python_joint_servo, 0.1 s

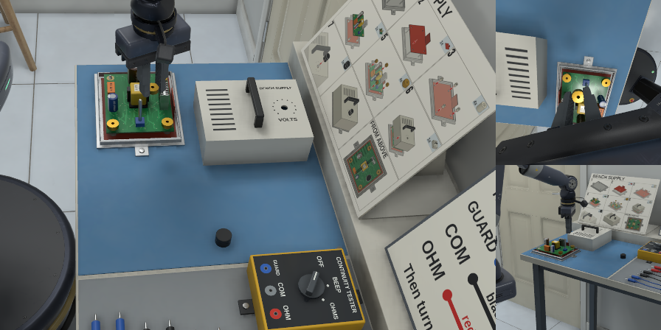R joints 3 26 88 0 66 -134, 489 -23 120, 1 0 -100, -76 -65 -1, 19. Torso joints 460. Base. Camera 654 -847 886, 1 67 -74, 98 12 13
arm.servo_j([0.054, 0.446, 1.532, -0.001, 1.154, -2.334])
arm.gripper.move(0.019)
torso.move(0.460)
base.move(0.000, 0.000, 0.000)

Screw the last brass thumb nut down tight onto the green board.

arm.servo_j([-0.025, 0.354, 1.662, 0.008, 1.121, -2.494])
arm.gripper.move(0.000)
